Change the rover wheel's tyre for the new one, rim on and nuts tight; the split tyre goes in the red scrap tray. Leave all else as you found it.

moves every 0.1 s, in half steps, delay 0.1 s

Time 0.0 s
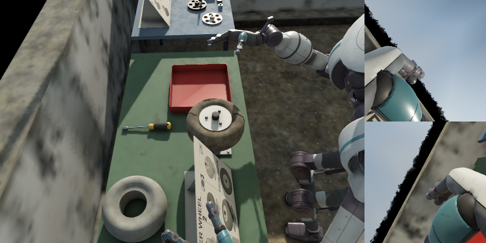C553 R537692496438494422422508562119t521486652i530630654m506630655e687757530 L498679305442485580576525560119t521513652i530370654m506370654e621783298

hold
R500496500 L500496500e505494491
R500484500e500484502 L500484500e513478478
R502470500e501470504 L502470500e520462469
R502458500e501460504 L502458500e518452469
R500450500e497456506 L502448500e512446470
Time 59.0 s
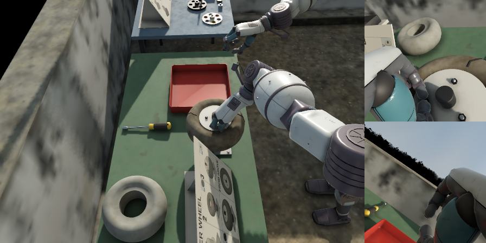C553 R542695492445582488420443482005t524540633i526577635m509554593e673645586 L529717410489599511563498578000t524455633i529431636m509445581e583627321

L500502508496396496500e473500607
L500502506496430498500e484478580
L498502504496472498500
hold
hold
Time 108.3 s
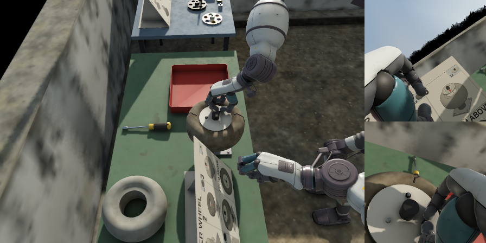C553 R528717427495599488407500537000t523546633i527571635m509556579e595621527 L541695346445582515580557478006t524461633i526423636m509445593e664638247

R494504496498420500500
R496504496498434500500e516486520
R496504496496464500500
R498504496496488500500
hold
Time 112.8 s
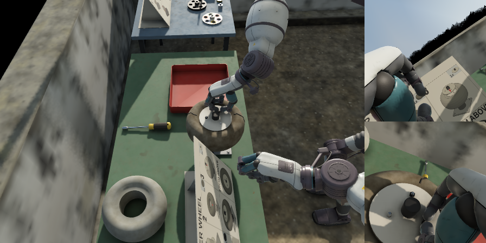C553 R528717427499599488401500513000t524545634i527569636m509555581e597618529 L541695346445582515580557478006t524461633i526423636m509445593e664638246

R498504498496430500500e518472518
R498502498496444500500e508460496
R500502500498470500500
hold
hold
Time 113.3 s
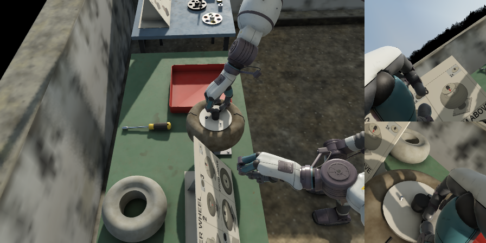C553 R527717427506599488409500458000t525546634i528570636m509555579e601611533 L541696346446583515580556478006t524461633i526423636m509445593e664639246

R500500500
hold
hold
hold
Ri501490495m500501499
Rt500505498i500495498e502510508
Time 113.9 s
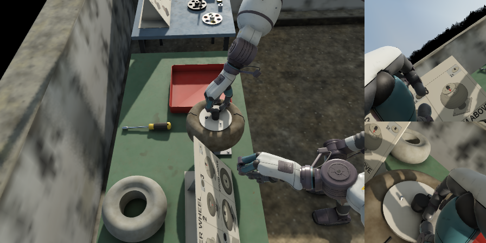C553 R527717427506599487409501458000t525546634i528570636m509555579e601611533 L541696346445583515580556478006t524461633i526423636m509445593e664639246

R502502498500504502500t501500500i501500500m500499500e502524514
R504504500500532500500t500499500i500501500m500499501e501562524
R506504502500562500500i500501500e494574514 Le500500500
R504504502502580500500t500498500i500501500
R504500500502590500500t500497500i500501500e465520451
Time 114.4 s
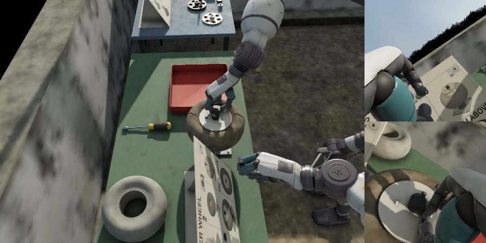C553 R528718427502599486401501488000t525545634i527571636m509555579e601622537 L541695346445583515580556478006t524461633i526423636m509445593e664639246

R506502496502598500500t500497500i500503500
R506500496504604502500m500500503e446514407
R506500494504608502500m500499506e443514391
R506502494504608500500m500500507e447508383
R504500494504606498500m500500507e455508387
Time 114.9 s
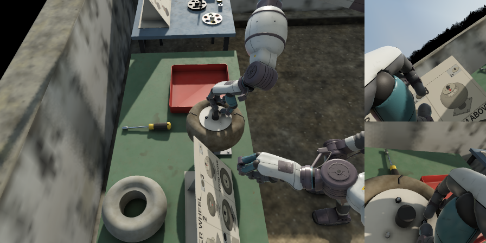C553 R529718427489599488432501574001t525542634i527574636m509554584e590627519 L541695346445583515580557478006t524461633i526423636m509445593e664639246

R502500492506606498500t499501499i499500499m500500507
R502500490506594498500e470524405
R502502494504554498500e485504444
Rm500500501
hold
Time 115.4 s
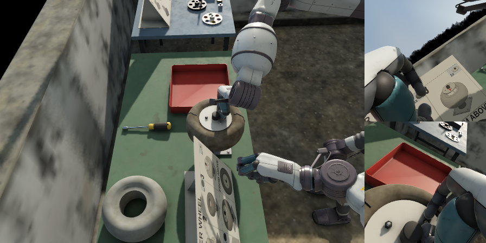C553 R529718426486599499498501600001t524543633i527574635m509554591e582631497 L541696346446583515580556478006t524461633i526423636m509445593e664639246

hold
Rt501502500i500498500m500500501e500486494
Rt501504500i501495500
R500500498e500478490
Rt500500501i500495500e500478490
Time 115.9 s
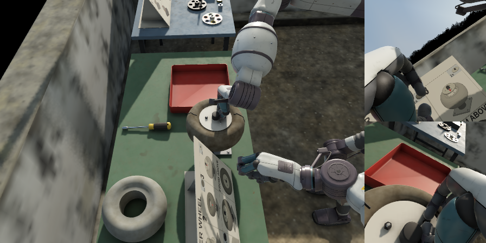C553 R529718426486599500499500600000t524545633i527571635m509554593e581629496 L541696346446583515580556478006t524461633i526423636m509445593e664639246

Rt500500499i500499499
Rt500502498i500497498m500500498
R500502500500498500500t501503498m500500497
Rt501504499m500500496
Rt501505499i501497499m500500496
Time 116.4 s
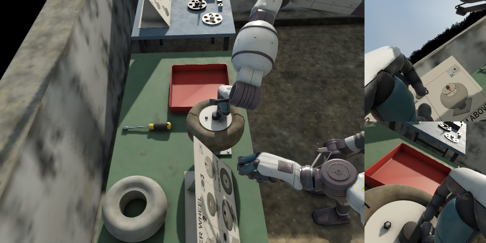C553 R529718426486599500498500600000t524545633i527569635m509554590e581626495 L541696346445583515580556478006t524461633i526423636m509445593e664639246

R498500500500492500500t501505498i501496499m500500496
R498500504500456500500m500500496e511476530
R496502506500420500500t501505498m500500496e520478564
R496502506498402500500t501507497i500494497m500500496
R498504508498394500500i501494497m500500496e538480601
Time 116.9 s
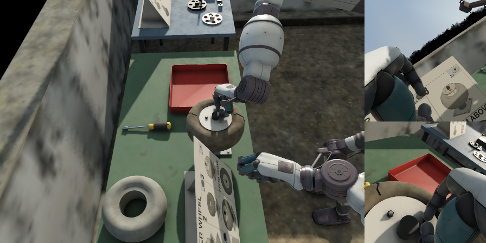C553 R529717426487599496467499595000t524545633i528570636m509554585e584623501 L541695346445582515580557478006t524461633i526423636m509445593e664638246

R496502506498392500500t501508497i501493497m500500497e546476603
R496502504498394500500t501509496m500501497e551486605
R496502504498396500500i501492496e550494595
R496502502496400500500e548498583
R496502502496412500500t502510495e539492561
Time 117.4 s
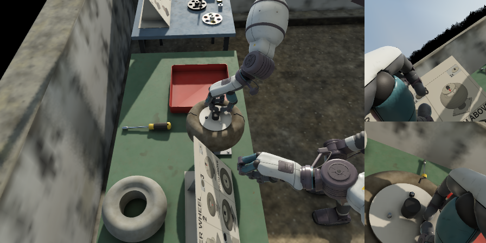C553 R528717427498599488401500515000t524546633i527570635m509555579e595618526 L541695346445582515580557478006t524461633i526423636m509445593e664639246

R498502502496424500500
R498502500498432500500e516482518
R498502500496454500500
R500502500496482500500
hold
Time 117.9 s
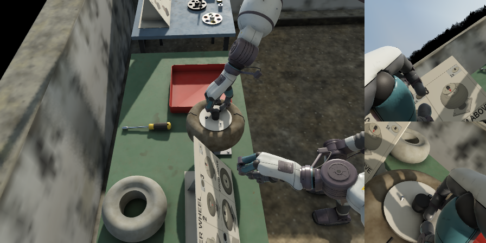C553 R527717427506599488409500458000t525546633i527570635m509555579e601614535 L541696346445583515580556478006t524461633i526423636m509445593e664639246

R500502500500500500500
hold
Rt501508496
Rt500504498i501496498
Rt500499500i500500501
R504502500500522500500i500501500e500536514
R506502502500554500500t500499500e496576520 Le498496502
R504502504500576500500t500498500i500502499
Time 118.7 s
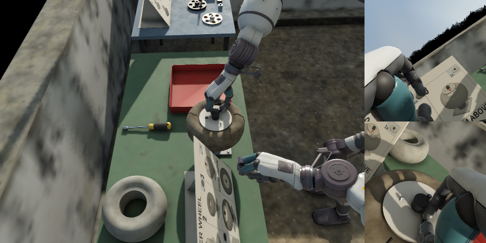C553 R527717427505599487407500464000t525545633i527571636m509555579e602617536 L541696346445583515580556478006t524461633i526423636m509445593e664639246

R504502502502588500500t500497500i500502500
R504500496502596502500t500498500
R504502494504604502500m500499506e446514411
R504502496504606500500m500500507e443508395
R504500494504606500500m500500507e445504383
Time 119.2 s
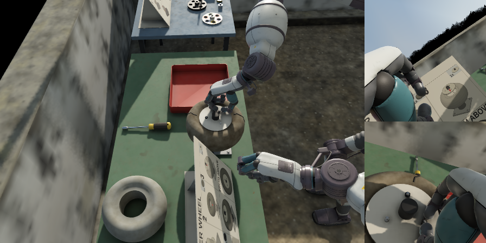C553 R528718427494599486411501545001t525543633i527573636m509555580e594628527 L541695346445583515580556478006t524461633i526423636m509445593e664638246

R504500494506608498500m500500507e451510385
R504500492506608498500m500499506
R504500490506602498500e468512397
R502500494504566498500e480484424
hold
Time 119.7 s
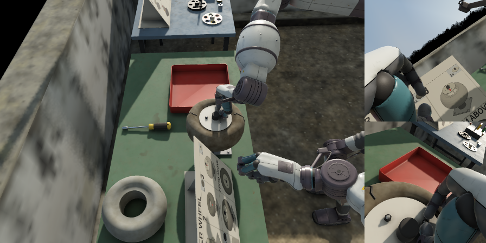C553 R529718426486599497489501599000t525543633i527573635m509554591e582632500 L541696346446583515580556478006t524461633i526423636m509445593e664638246

R500500502502506500500
hold
hold
hold
hold
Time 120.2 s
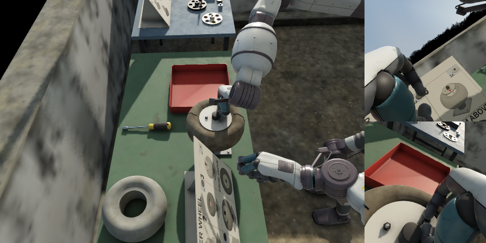C553 R529718426486599500500500600000t524543633i527573636m509554592e581630496 L541695346445583515580556478006t524461633i526423636m509445593e664638247

R500500498500498498500t500503500i500497500m499500501e500492496
Rt500505500i500495500e500482492
Ri500495500e500478490
Rt500499500i500499500
Rt501502498i501497497m500501499e500488494
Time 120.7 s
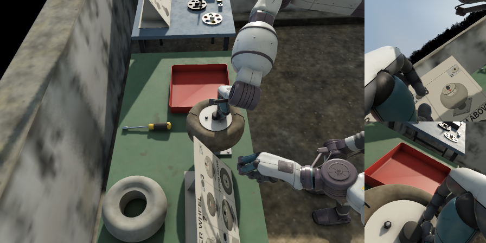C553 R529718426486599500499500600000t524546634i527571636m508554592e581627495 L541696346445583515580556478006t524461633i526423636m509445593e664638246

R498502500500498500500m500500497
R498500500t501504498i501496498
Rm501500496
hold
R498500500500492500500t501505498i501495498m500500497
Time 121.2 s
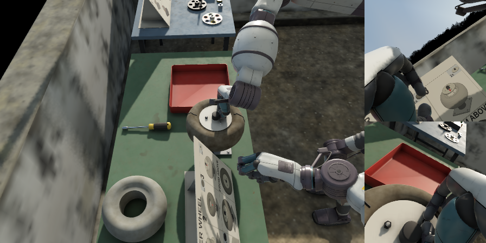C553 R529718426486599500498500600000t524545633i528570635m508554589e582626494 L541695346445583515580556478006t524461633i526423636m509445593e664638246

R498500502500456500500t501506498m500500497
R496502506500418500500
R496502508498400500500t502506497i501494497m500501497
R496502508498396500500
R494502506498394500500t502508497i501493497m500500497e544482603
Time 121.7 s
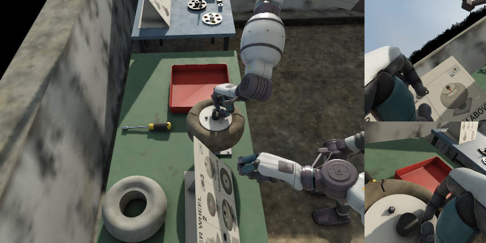C553 R529717426489599493449500586000t523546633i528570635m509555585e585622506 L541695346445582515580557478006t524461633i526423636m509445593e664638246

R494502504498394500500e551484605
R494502502496396500500t502509496i501492496m500500498e552492599
R494502502496400500500e548498583
R496502502496414500500t502510495i501491495m500501498e537496559
R498502500496428500500
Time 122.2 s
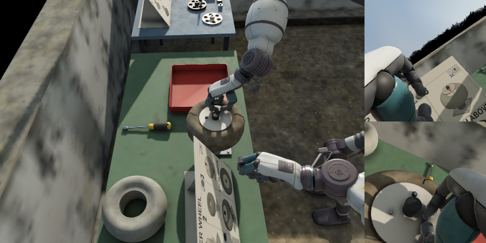C553 R528717427500599488400501505000t524545633i527570635m509555581e598618530 L541695346445582515580557478006t524461633i526423636m509445593e664638246

R498502500496434500500e516478516
R498502500496452500500
hold
R500500500498496500500
Ri502491496m500500499
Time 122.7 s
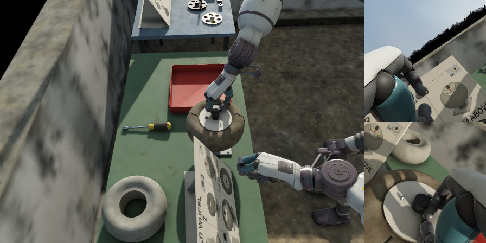C553 R527717427506599488409500457000t524546633i527570635m509556580e601613535 L541696346445583515580556478006t524461633i526423636m509445593e664639246

hold
Rt501505498i501496498
Rt499500500i499500500m500500501
R504502500502520498500t500499500i500501500m500500501e498534510
R506504500502552498500i500501500e496578520 Le500496500
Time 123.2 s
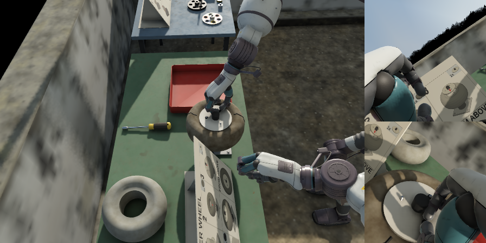C553 R527717427506599487409500458000t524546633i527570635m509556579e602614535 L541696346445583515580556478006t524461633i526423636m509445593e664639246

R504504502500574500500t500498500i500501500
R502502504502586502500t500497500i500501500
R504500498502596502500t500498500i500501500
R506500494504602502500i500502500m500500501e448512415
R504502496504606500500m500499506
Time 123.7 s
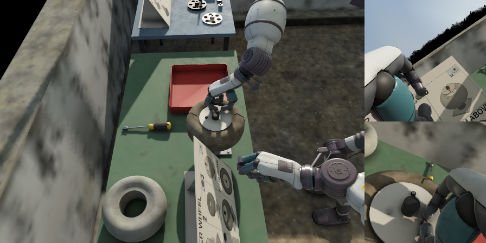C553 R528717427499599485401501515000t524543633i527572636m509556580e597628532 L541695347445583515580556478006t524461633i526423636m509445593e664638247

R504502494506608500500m500499509e445508387
R504502494506608500500m500499509e449506379
R502498492506606500500m500500506e457520387
R504502492504604498500m500500504e468512399
R502502494504570498500e480494426
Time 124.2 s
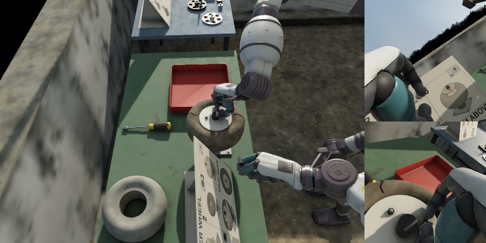C553 R529717426486599494468501595001t524543633i527574635m509554590e584632505 L541696346446583515580556478006t524461633i526423636m509445593e664638247

R500498498504528498500
hold
hold
hold
hold
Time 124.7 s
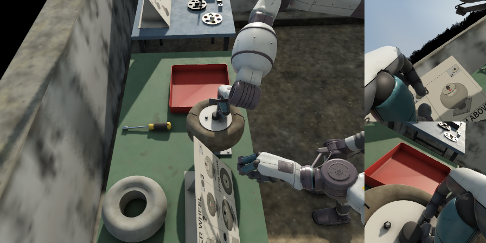C553 R529718426486599500499500600001t524543633i527574635m509554592e581631496 L541695346445583515580556478006t524461633i526423636m509445593e664638247

R498500498
R498500498
hold
Rt501499500
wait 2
Rt501502500i500497500m500500501e500490496
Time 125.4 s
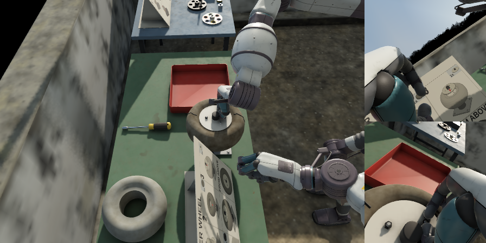C553 R529718426486599500499500600000t524543633i527574635m509554592e581631496 L541695346445583515580556478006t524461633i526423636m509445593e664638247

Rt500504500i500495500e500480492
Rt500504500i500495500e500478490
Rt501504500i500500499e500478490
Rt501501499i501498498
Rt501502499i501496498m500500497
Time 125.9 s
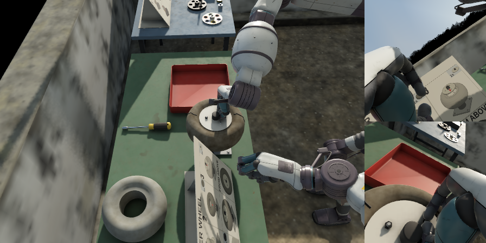C553 R529717426486599500499500600000t523546633i527571636m509554593e581626494 L541696346445583515580556478006t524461633i526423636m509445593e664638247

R498502502500498500500m500500496
hold
Rt501502499m500500497
R498502500500492500500
R498502502500456500500m500500498
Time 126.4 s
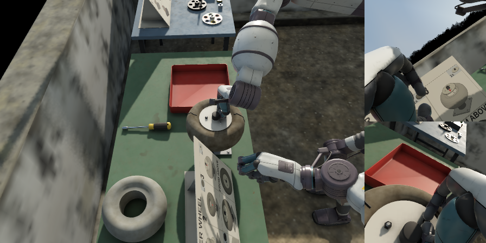C553 R529717426486599500498500600000t524545633i527570635m509554589e581626494 L541695346445583515580557478006t524461633i526423636m509445593e664638246

R496502506500420500500
R496502506500400500500
R496502506498394500500e538478601
R496502506498394500500e544482603
R494502506498394500500e551486605
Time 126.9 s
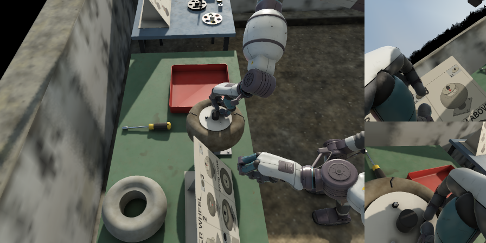C553 R528717426490599492433500574000t524545633i527570635m509554587e587621511 L541695346445582515580557478006t524461633i526423636m509445593e664638246

R494502504496396500500e552492599
R496502502496400500500
R496502502496412500500e540496563
R496502502496424500500
R498502500496432500500e516478516
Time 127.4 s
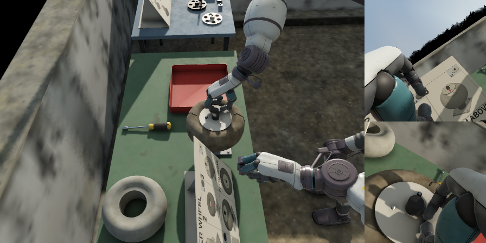C553 R527717427502599488400501491000t524545633i528570635m509554587e599617533 L541695346445582515580557478006t524461633i526423636m509445593e664638246

R498502500496454500500
R498502500
hold
Rt500504498
Rm500500499
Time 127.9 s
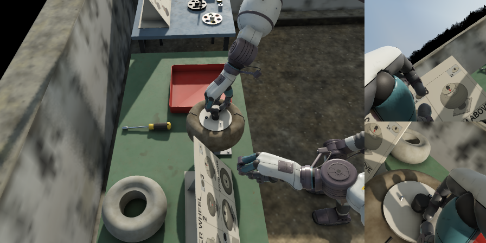C553 R527717427506599488409500458000t524545633i527570635m509554587e601614535 L541696346445583515580556478006t524461633i526423636m509445593e664639246

Rt500502499i500499499
Rt500499500i500501500m500500501
R502502498500522500500m500500501e500534514
R504502500500554500500t500498500e496580520 Le500496500
R502502502502574500500i500502500
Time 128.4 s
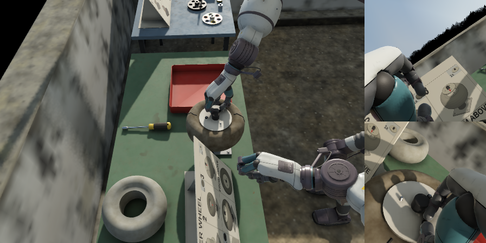C553 R527717427505599487407500464000t524545633i527570635m509554587e601617536 L541695346445583515580556478006t524461633i526423636m509445593e664638246

R502502504502588500500t500498500
R504500498502598502500t500499500
R506500496504604502500i499502500m500500502e448516415
R504500496504606500500m500500504e443506393
R504500494504606500500m500500504e445506383
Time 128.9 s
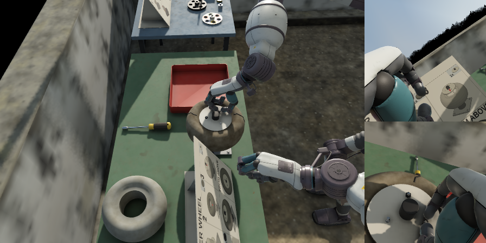C553 R528718427494599486411501545000t524543633i527573635m509554588e593629527 L541696346446583515580556478006t524461633i526423636m509445593e664638247

R504500494506606500500e451512383
R502500494506608498500m500500502e459524391
R502500492506602498500e467508395
R502502494506566498500e480490424
R500498496504526500500i500500501
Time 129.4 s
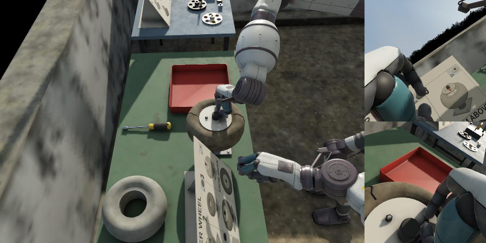C553 R529718426486599497489501599001t524543633i527574635m509554592e582632500 L541696346446583515580556478006t524461633i526423636m509445593e664638247

R500498502
Rt501500501
hold
Rt501500501
Rt500503500i500497500
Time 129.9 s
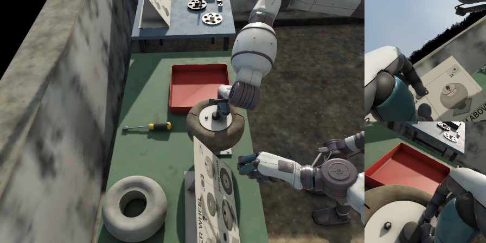C553 R529718426486599500500500600001t524543633i527574636m509554593e581631496 L541695346445583515580556478006t524461633i526423636m509445593e664638247

Rt501505500i501495500e500490496
Ri501495500e500480492
R498500500500498498500t501500500i500499500e500478490
Rt501503498i500497498m500500499e500484492
Rm500500497
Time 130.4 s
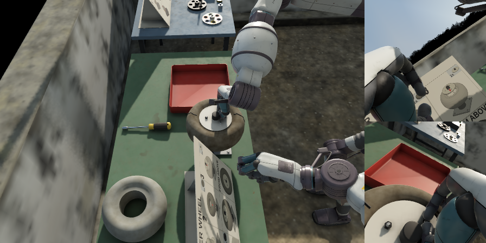C553 R529717426486599500499500600000t524545634i527571636m509554593e581627494 L541695346445583515580557478006t524461633i526423636m509445593e664638247

Rt501504498i501496498m500500496
Rm500500496
R500500500500498500500
Rm500500498
R498502502500480500500
